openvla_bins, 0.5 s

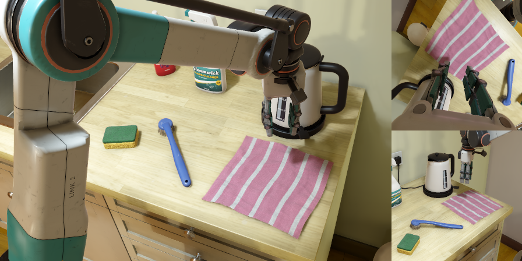R 200 -18 955, 10 72 68, -99 6 8, 42. Camera 1722, -11 -72 -68

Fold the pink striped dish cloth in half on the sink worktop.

212 155 141 124 96 98 89
